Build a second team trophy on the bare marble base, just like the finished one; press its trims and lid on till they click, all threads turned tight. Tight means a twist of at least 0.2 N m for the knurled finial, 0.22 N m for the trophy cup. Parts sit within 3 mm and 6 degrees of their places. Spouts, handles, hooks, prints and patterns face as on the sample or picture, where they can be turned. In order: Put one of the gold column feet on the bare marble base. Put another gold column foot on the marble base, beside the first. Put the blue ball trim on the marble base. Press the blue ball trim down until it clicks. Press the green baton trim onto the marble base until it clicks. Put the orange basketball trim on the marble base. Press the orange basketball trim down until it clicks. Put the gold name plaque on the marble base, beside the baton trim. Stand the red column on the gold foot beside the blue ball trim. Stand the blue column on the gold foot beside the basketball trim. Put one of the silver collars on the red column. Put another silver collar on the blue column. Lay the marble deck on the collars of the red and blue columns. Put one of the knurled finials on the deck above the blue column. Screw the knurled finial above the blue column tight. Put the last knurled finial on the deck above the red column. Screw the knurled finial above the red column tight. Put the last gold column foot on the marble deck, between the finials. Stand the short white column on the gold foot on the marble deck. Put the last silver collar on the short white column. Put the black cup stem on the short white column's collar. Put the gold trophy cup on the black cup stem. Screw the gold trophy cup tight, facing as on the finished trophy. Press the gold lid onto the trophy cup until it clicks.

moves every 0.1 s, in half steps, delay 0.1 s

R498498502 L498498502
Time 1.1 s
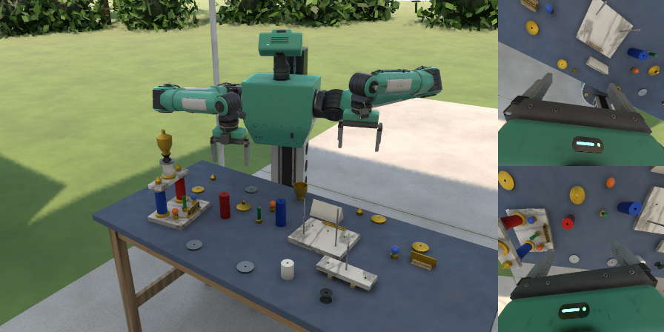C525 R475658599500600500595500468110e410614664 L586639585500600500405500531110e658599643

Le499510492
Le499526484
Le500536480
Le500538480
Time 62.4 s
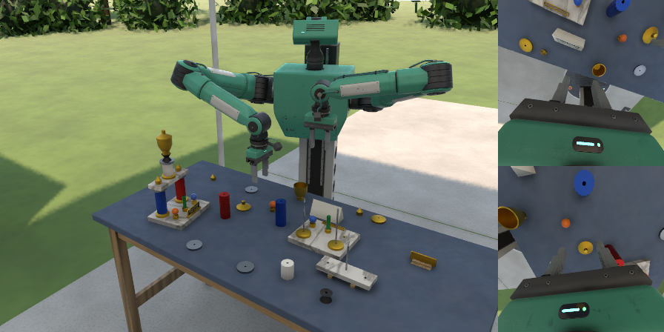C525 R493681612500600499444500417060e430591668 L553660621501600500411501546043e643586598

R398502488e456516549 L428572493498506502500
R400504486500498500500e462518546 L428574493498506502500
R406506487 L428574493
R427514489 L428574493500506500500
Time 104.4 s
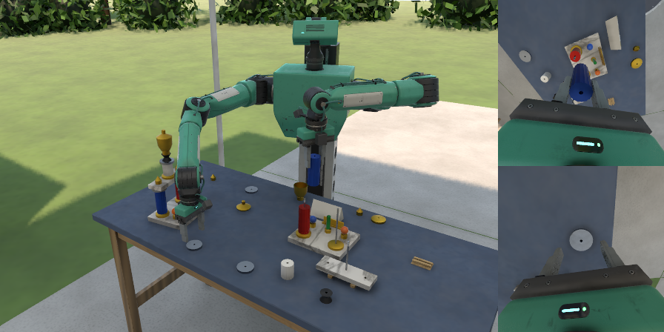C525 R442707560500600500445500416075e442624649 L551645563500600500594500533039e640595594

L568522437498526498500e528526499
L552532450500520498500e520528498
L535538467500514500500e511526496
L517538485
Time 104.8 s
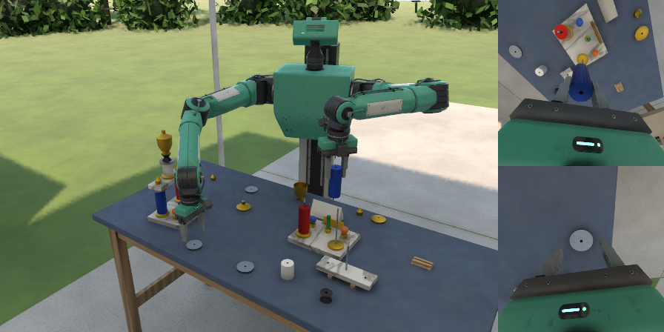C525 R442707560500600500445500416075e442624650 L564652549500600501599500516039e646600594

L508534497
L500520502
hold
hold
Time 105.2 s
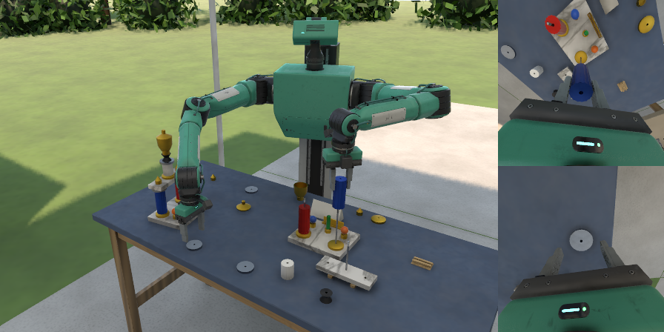C525 R442707560500600500445500416075e442624650 L565657548500600500599500515039e647602594

hold
hold
hold
L499498504
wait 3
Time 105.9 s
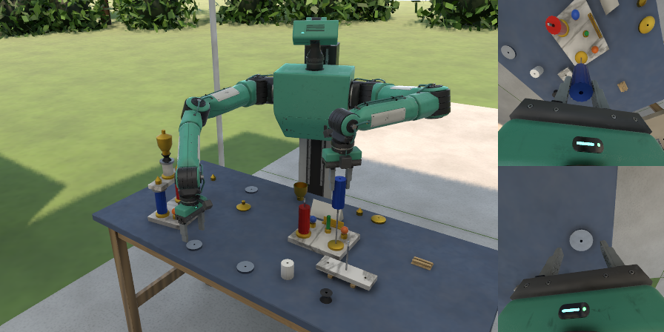C525 R442707560500600500445500416075e442624650 L564657549500600500599500515039e647602594

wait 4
L502502502
L502506502
L502508502
L500508502
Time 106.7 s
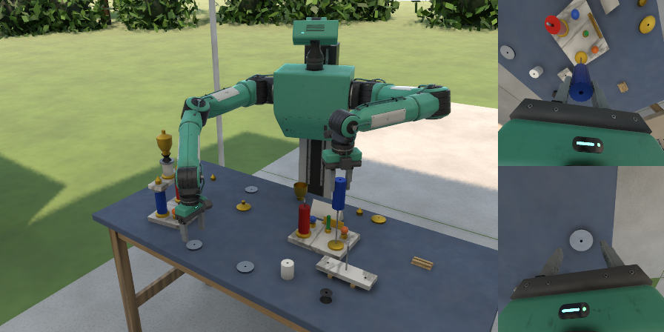C525 R442707560500600500445500416075e442624650 L565659549500600500599500515039e647603593

L500508502
L500504502
hold
hold
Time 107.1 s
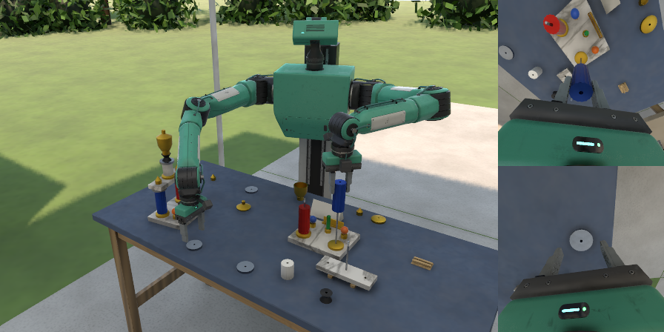C525 R442707560500600500445500416075e442624650 L565660549500600500599500515039e647604593

R500514502 L500514502
R498530502 L500532502
R500542502 L500550502
R500542502 L500558502e495524495
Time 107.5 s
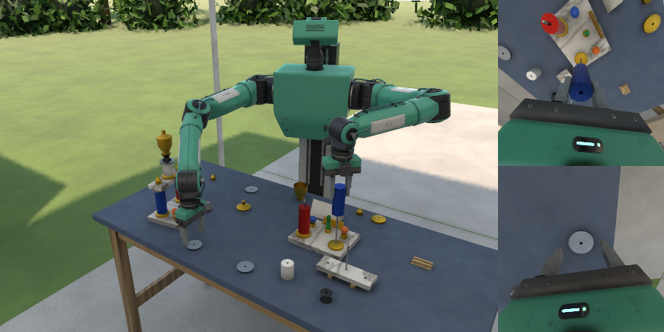C525 R442713560500600500445500416075e443627649 L565667548500600500599500515039e647607593

R500532502 L501564504e495526495
R499520504 L501562504e495530495
R501508504 L500562502e491534494
L500562502e489532494
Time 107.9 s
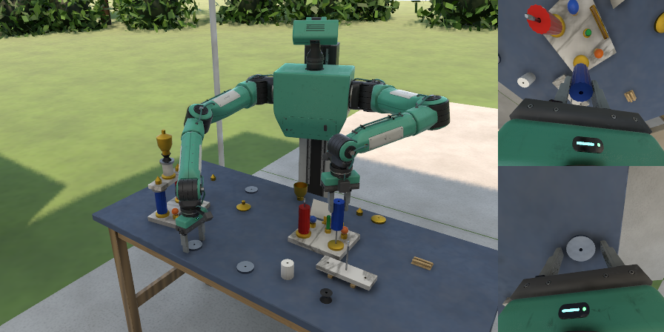C525 R442718560500600500445500416075e444631648 L565681548500600500599500515039e647613592

L500558502e491528496
L500548502
L500532502
L501518504
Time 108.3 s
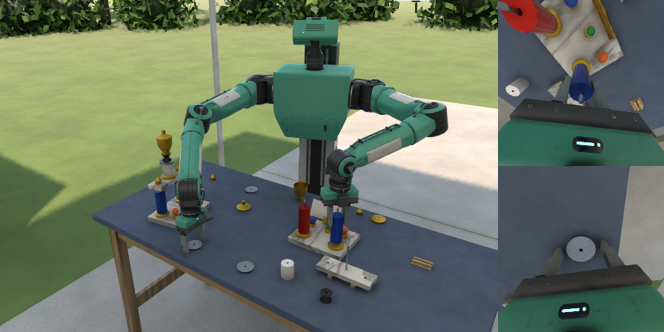C525 R442718560500600500445500416075e444631648 L565692548500600500599500515039e646618591

R500498502 L500504502
L500500502
hold
R500498502500500500460 L500498502500502500515
R500498502500500500460
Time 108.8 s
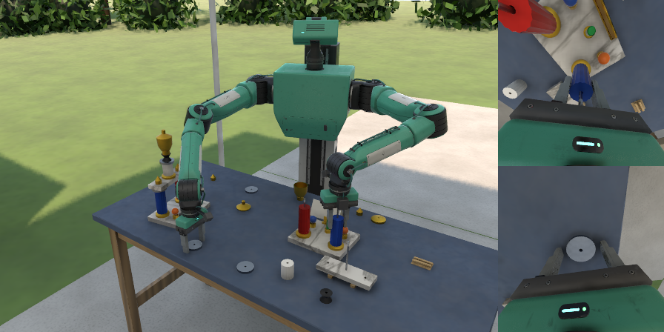C525 R442718560500600500445500416071e444631648 L565693548500600500599500515039e646618591

R500498502500500500460
R501496504500500500460
R501496504500500500490
R500498502500500500490
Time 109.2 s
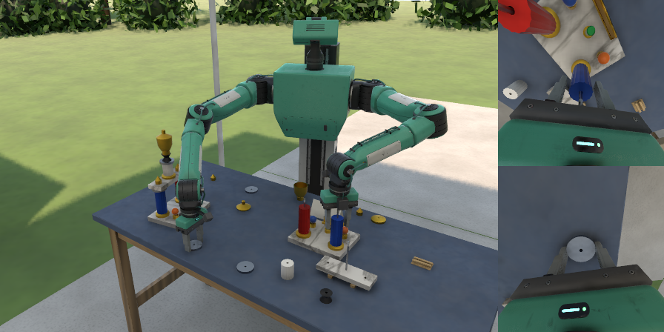C525 R442718560500600500445500416054e444631648 L565693548500600500599500514054e645618591

R500498502500500500490
hold
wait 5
R499498504
hold
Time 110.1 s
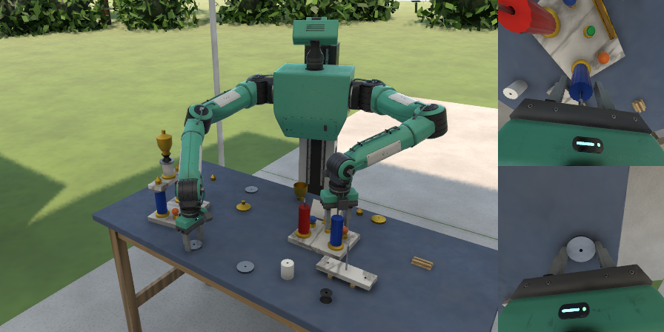C525 R442718560500600500445500416054e444631648 L565693548500600500599500514054e646618591

hold
hold
L500478502
L500456502
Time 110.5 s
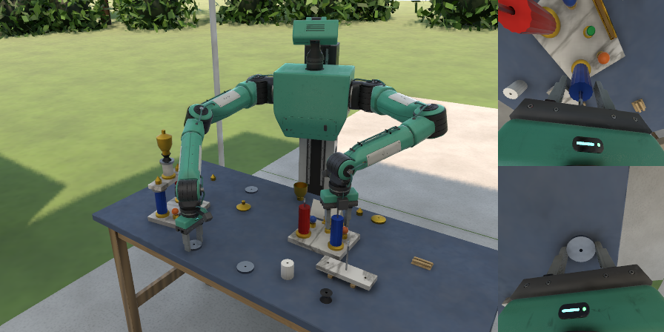C525 R442719560500600500445500416054e444631648 L565691548500600500599500514054e646618591

L500436502
R500494502 L501426504e501466504
R500478502 L501422504e499462504
R503462504 L498426509500496500500
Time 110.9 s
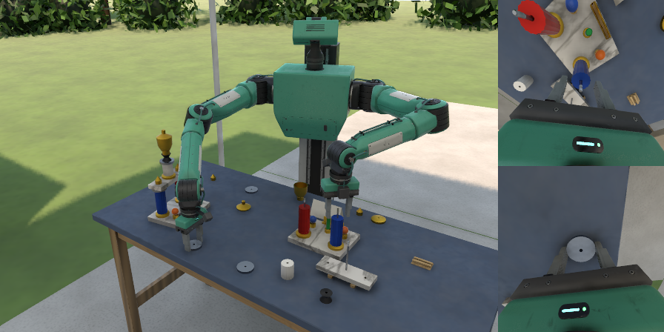C525 R442718560500600500445500416054e444630648 L565678549500600500599500514054e647611592

R509446504e498466500 L493444526500492500500
R523440504 L484466548500486500520
R548440505500502500500 L477488571500478498500
R571448509 L468502589500474500500e492490499
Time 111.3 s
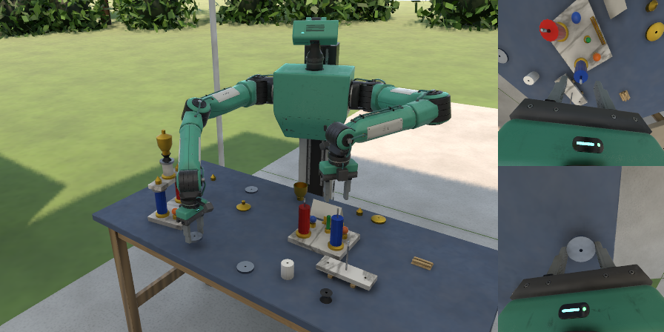C525 R445707561500600500445500417054e442621649 L562669556500600500597500523066e648606593

R585452509500502500500 L465506598500472500500e487490498
R593454509 L466506600500470500500e481490497
R593454509 L464508600500470500500e477492496
R593454509500502498500 L464508600502470500500e473492495
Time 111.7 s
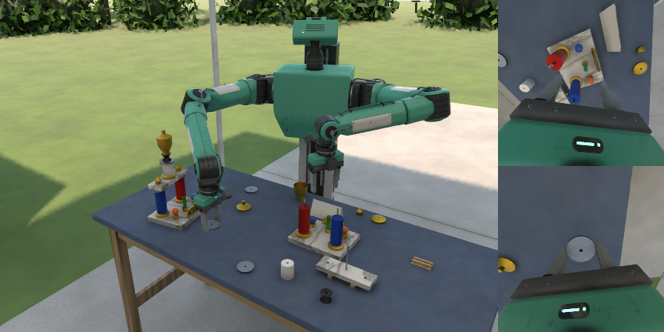C525 R464697562499600500444500417054e444612648 L555670576500600499590500543074e645604593

R594456511 L462508601502468500500
R596456511500502500500 L461510599500468500500
R597458508 L457514597500470500500
R595458509500502500500 L454516594502470500500
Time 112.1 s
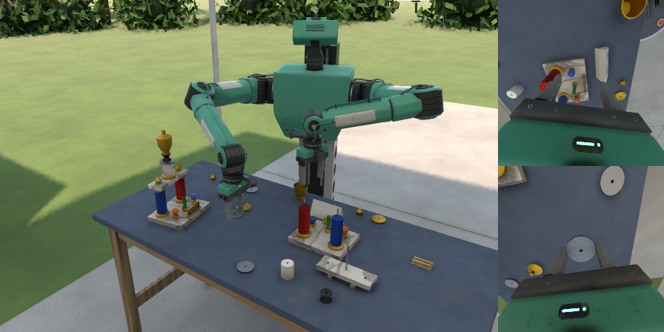C525 R487687563500600500442499418054e450606645 L545673600501600499576500564074e636602591

R596460511 L450520593502468500500e428496493
R596460511500502500500 L445524589500468500500e418494497
R596462511 L442526584500470500500
R597462508500502498500e557478477 L439532578500472500500
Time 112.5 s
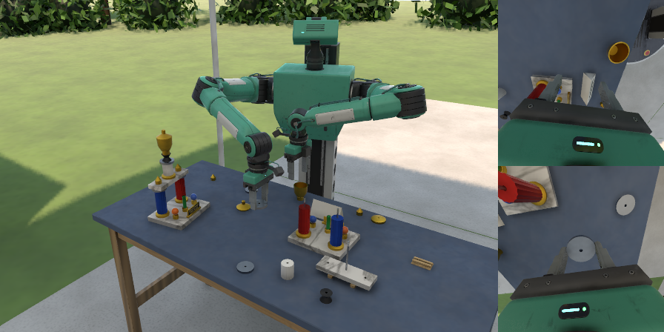C525 R508678565499600500441499419054e460600641 L534679619501600499559500580074e618601591

R595464509 L437534575500472502500
R595464509500502500500 L436536573500472502500
R591466510 L434538571500472500500
R585472509 L432540570500472500500e400524523
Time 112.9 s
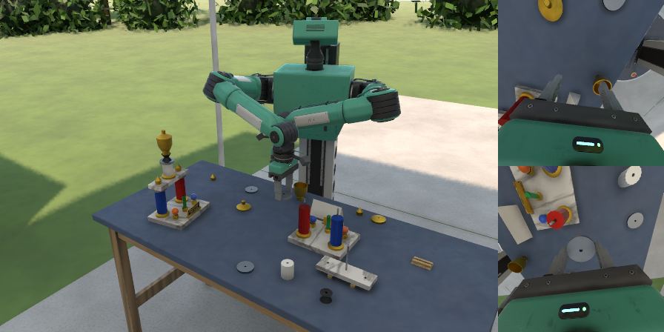C525 R528671566500600500440500420054e472596637 L520687634501600499541500591074e597606593

R565490508 L430540570500472502500
R542510506500502500500 L432540570500472502500
R521524502 L432540570500472500500
R508528501 L433540569500472500500e410534543
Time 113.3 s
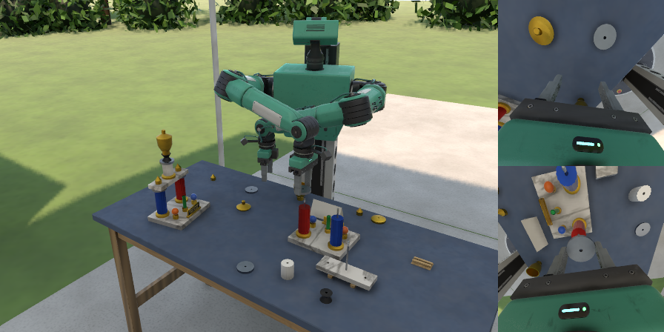C525 R538671567500600500440500420054e479596635 L506695647501600499524500597074e576612600

R500518502 L440536562500474502500e426530540
L451530552498480502500e441528535
L468528534500488500500e460526526
R502498502 L486526515500494500500e482522512
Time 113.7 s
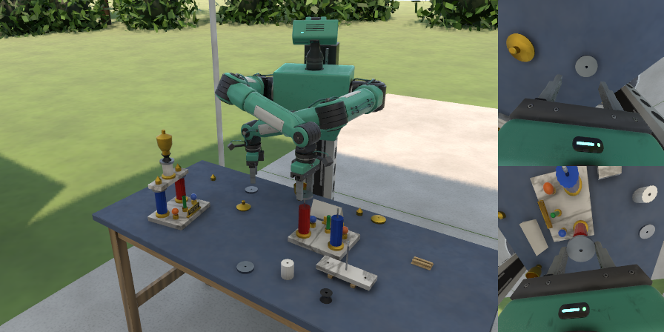C525 R538675567500600500440500420054e479598635 L494704660502600499506501600074e562618608

L498516502e498512500
Le500502500
hold
hold
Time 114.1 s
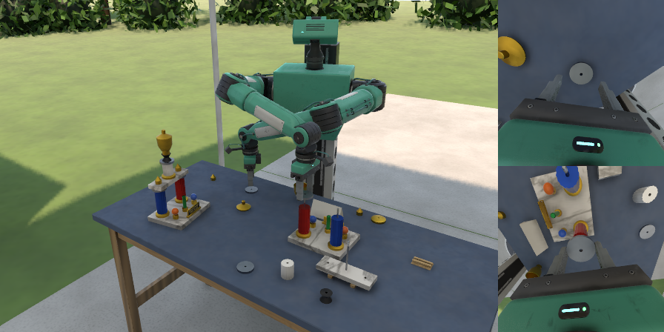C525 R538675567500600500440500420054e479598635 L493706660501600499505501600074e562619609

hold
hold
hold
L502500500
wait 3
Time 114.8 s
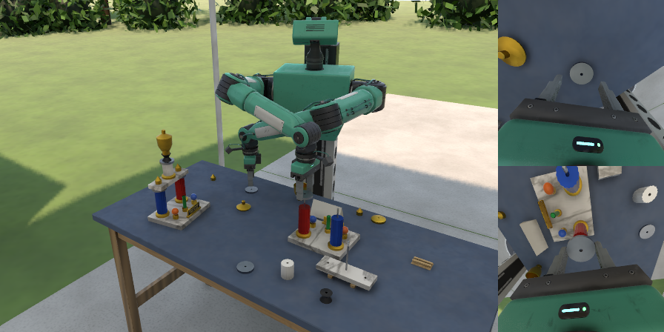C525 R538675567500600500440500420054e479598635 L493706660501600499505501600074e562619609

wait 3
R500500502
R501504504
R501506504
R502508502
R502508502
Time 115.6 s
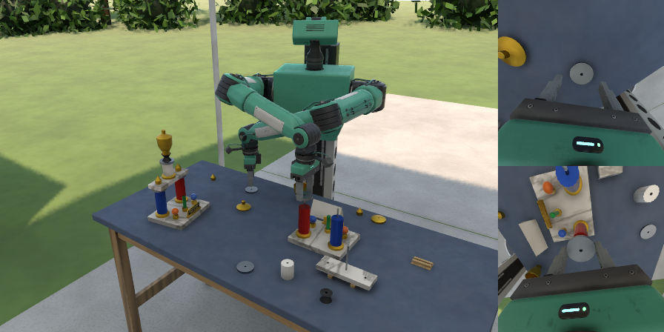C525 R538676567500600500440500420054e479598634 L493706660501600499505501600074e562619609

R502508502
R500504502
hold
hold
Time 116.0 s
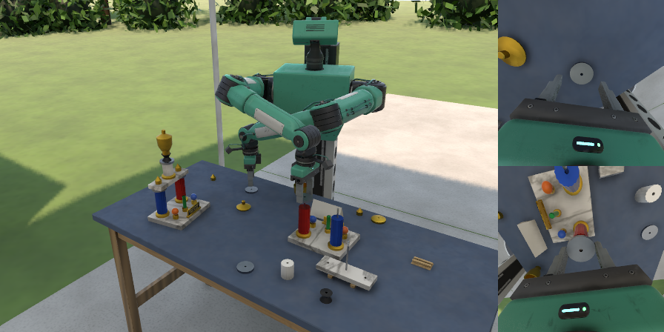C525 R538678567500600500440500420054e479599634 L493706660501600499505501600074e562619609

hold
R502510502 L502514502
R502522502 L502532502
R500530502 L500542502
R500528502 L500542502
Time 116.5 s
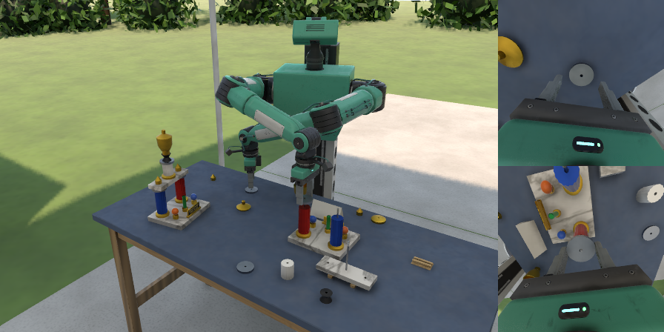C525 R538681567500600500440500420054e479601634 L493711660501600499505501600074e561622609

R502520502 L501532504
R502512502 L502520502e506532497
L502510502
hold
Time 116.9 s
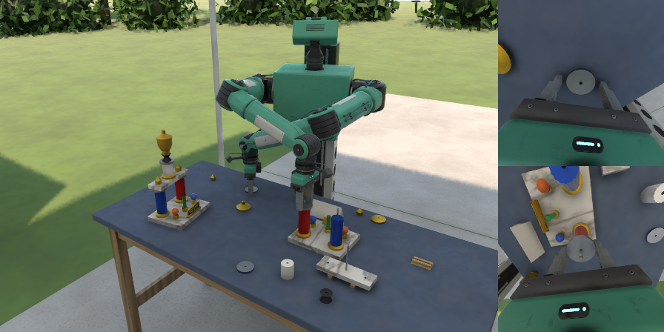C525 R538686567500600500440500420054e479603633 L493717660501600499505501600074e561628609

R500500502
R500500502500500500516 L500498502500500500460
L500498502500500500460
L500498500500500500460
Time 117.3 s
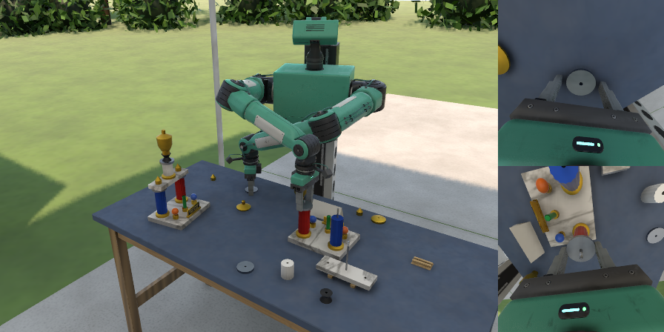C525 R538686567500600500440500420054e479603633 L493717660501600499505501600056e561628609

L500498500500500502490
L502498502500500502490
L502498502500500500490
hold
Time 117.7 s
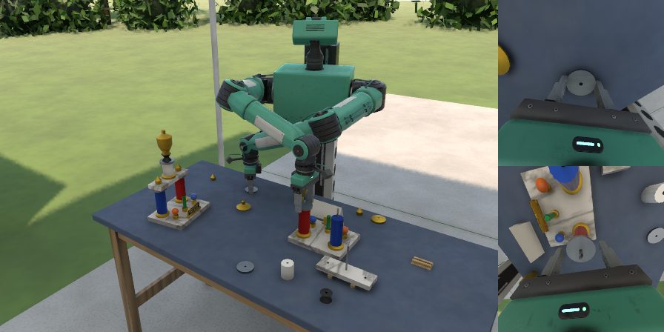C525 R538686567500600500440500420070e479604633 L493717660501600499505501600054e561628609

hold
hold
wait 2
L502480502
R500494502 L502462500
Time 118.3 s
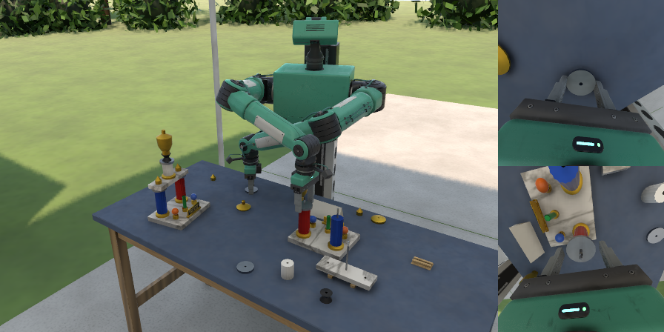C525 R538686567500600500440500420070e479604633 L493716660501600499505501600053e562627609

R502478502 L509448494
R502460502 L519442484
R500442502 L536448465e547460469
R494432503e496464511 L554458449
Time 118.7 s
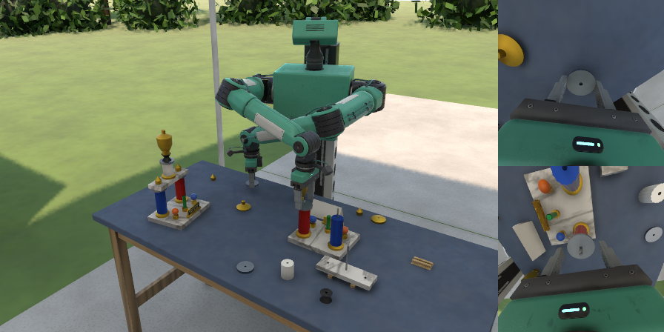C525 R538680567500600500440500420070e479600634 L496706658501600499505501600053e567620605

R479436508 L566464437
R460448514500500500512 L571466432500502500500
R434464518 L573466432
R415470522 L573466432500502498500
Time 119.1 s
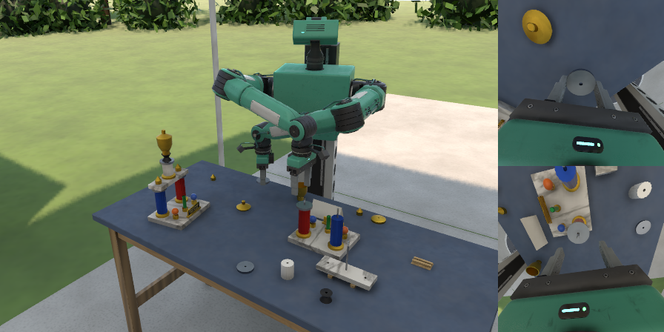C525 R532668569500600500440500420082e471592639 L510698644500600499506501600053e586613596

R407472525 L568466430
R405472526 L568466428e592474481
R405474526 L566466429500502500500e595476484
R405474526 L564466427e595482488
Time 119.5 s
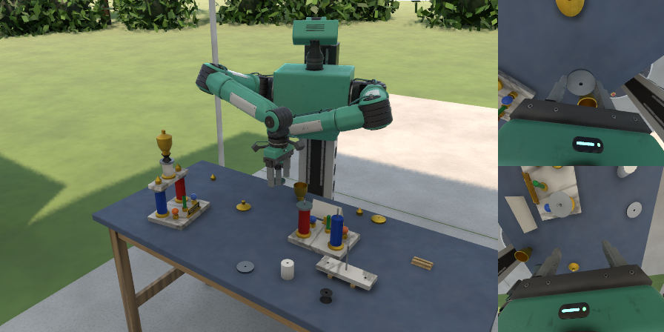C525 R512662574500600499440500420082e454589648 L525691628501600499507501600053e607608591

R405476526 L561468424e592486493
R405478526 L560468420e586484500
R405478526 L556468418498502498500
R405478526e450500546 L554468417
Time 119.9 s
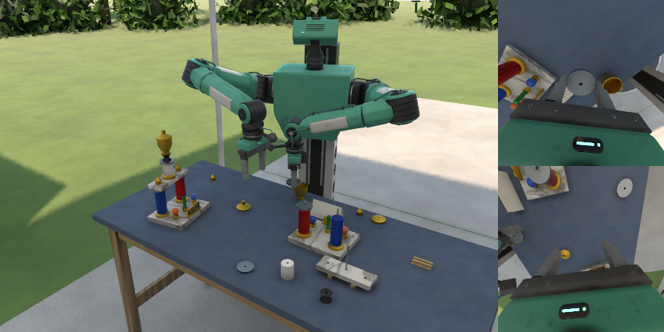C525 R489657580500600500440500420082e441588659 L539684609501600499508501600053e626604590

R409480525e455496545 L551470413
R419484523 L547472412500502500500
R440488517 L542472411
R461490511 L540472409
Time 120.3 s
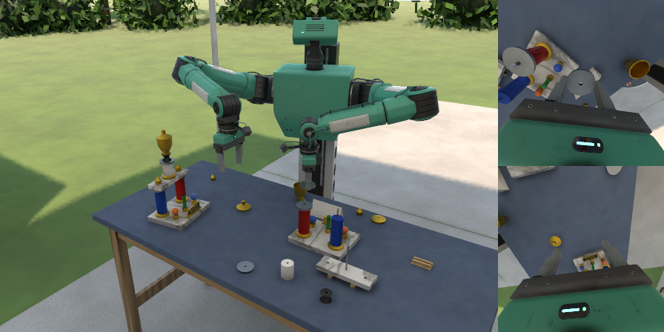C525 R472654585501600500440500420082e432587668 L548678592501600500510500600053e640603592

R483494505 L538472410
L538472408e523498506
L537474406498502500500e513496504
L535474406
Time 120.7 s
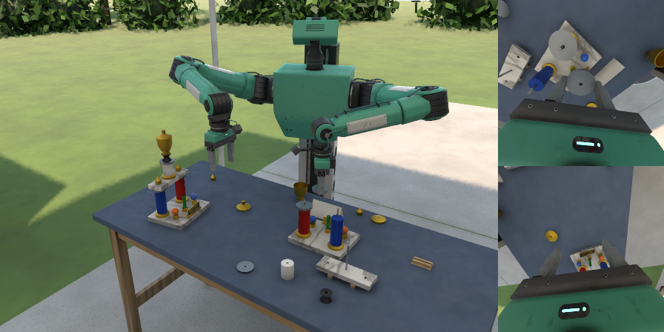C525 R469653585500600500440500420082e431587670 L557672569500600500510500599053e646603593

L534474410
L532480419500502498500
L525496436
L515512459
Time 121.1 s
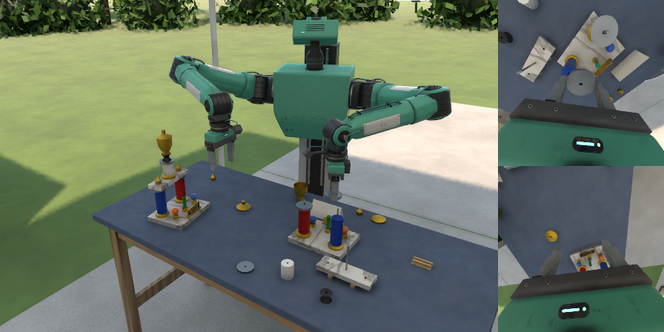C525 R469653585500600500440500420082e431587670 L563668553501600501512499599053e646604593

L508524478
L503528493498500500500e493510497
L500518502
hold
